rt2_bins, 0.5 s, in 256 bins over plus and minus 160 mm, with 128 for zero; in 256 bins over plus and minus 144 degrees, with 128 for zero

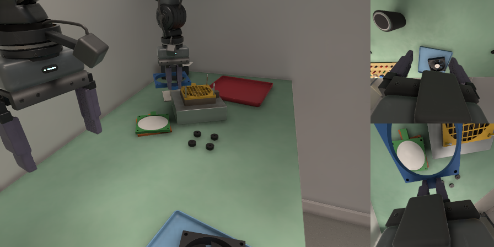R 386 -77 177, 0 0 -100, -73 -68 0, 21. L 251 390 269, 0 0 -100, 0 -100 0, 94. Base. Camera -49 531 453, 47 -73 -50, -84 -54 -2

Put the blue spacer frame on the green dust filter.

0 150 181 65 128 128 129 254 128 128 128 128 128 128 0 128 128 128
